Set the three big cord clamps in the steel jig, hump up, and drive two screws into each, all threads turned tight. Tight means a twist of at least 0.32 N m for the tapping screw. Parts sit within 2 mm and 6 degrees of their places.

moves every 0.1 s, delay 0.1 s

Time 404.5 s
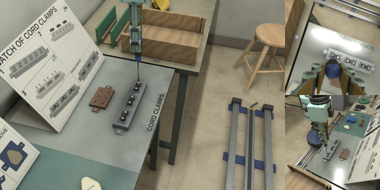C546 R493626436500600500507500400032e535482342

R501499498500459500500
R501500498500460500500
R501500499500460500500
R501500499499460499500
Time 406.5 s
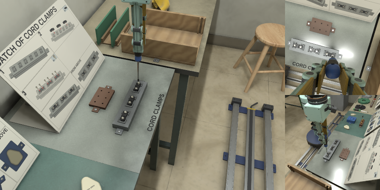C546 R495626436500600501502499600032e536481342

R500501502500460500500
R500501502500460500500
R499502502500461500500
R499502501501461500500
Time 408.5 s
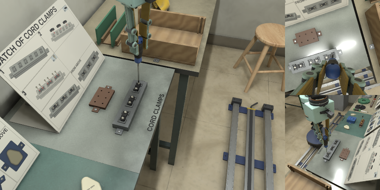C546 R495628435500600501578499563032e535482342

R498505500500542500500
R498505500500541501500
R499505500500541501500
R499505500500541501500
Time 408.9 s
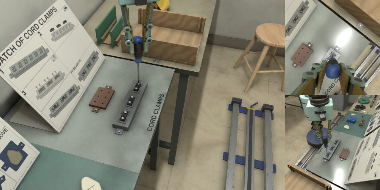C546 R494628435501600501600499506032e535482342

R499505501500541501500
R499505501500542501500
R499505501500542501500
R499505501500542501500
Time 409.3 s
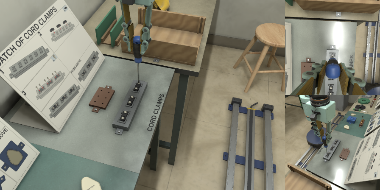C546 R493628435501600500585499448032e534483343

R499505501500541501500
R499505501501541501500
R499505501501541501500
R500505502500541501500
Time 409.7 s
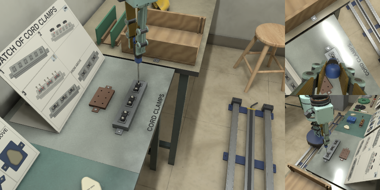C546 R493628435501600500540500408032e534483343

R501505502500542501500
R501505502500542501500
R500505502501542501500
R500505502501542500500
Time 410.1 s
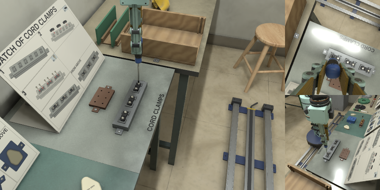C546 R493628436500600500480500402032e534484344

R501505501501541500500
R502505501501540501500
R502505501500529501500
R501505501500513500500
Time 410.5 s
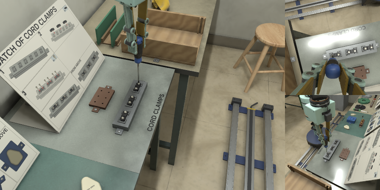C546 R493628436500600500433500425032e535484344

hold
R500504499501502500500
hold
R500500500500497500500
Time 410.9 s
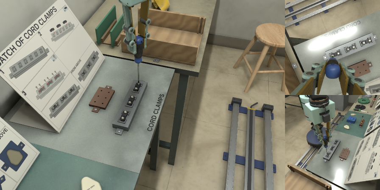C546 R493628437500600500426500433032e535484344

R499495500500491500500
R499493500500480500500
R499495499500467500500
R499500498500461500500
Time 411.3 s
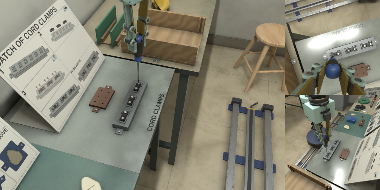C546 R493626437500600500444500417032e535483343

R500500498500460500500
R500499498500460500500
R500499498500460499500
R500500498500460499500
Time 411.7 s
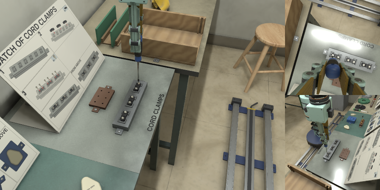C546 R493627436500600500502500400032e535482342

R500500499499461500500
R501500499499462500500
R501500499500461500500
R501499499500461500500
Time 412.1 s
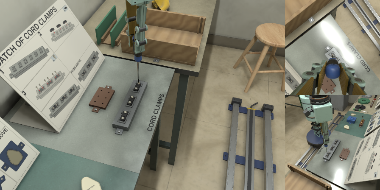C546 R493627435500600500559500419032e535482342

R502499499500461500500
R502500499500461500500
R502500499500461500500
R501500499500461500500
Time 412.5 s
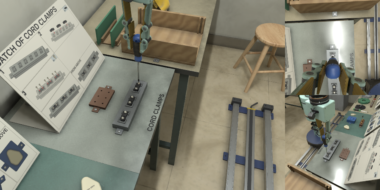C546 R494627435500600500594500467032e535481342

R501500499500461500500
R502500500500461500500
R502500501500461500500
R502500501500461500500
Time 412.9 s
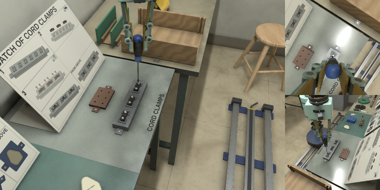C546 R494627434500600500596500527032e536481342

R501499500500461499500
R501499500501461499500
R501500501500461500500
R501500502500461500500
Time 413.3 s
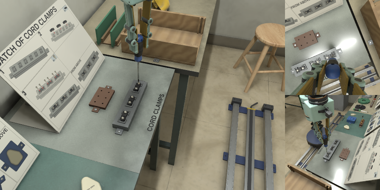C546 R495627435500600501564499577032e536481342

R501500502500461500500
R501499501500461500500
R500500502500461500500
R500501502500461500500
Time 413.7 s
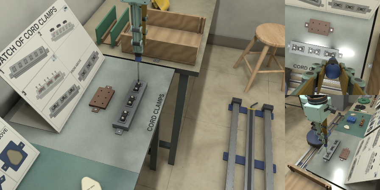C546 R495626435500600500517500599032e536481342

R500501502500460500500
R500501501500460500500
R499502501500461500500
R498502502500461500500
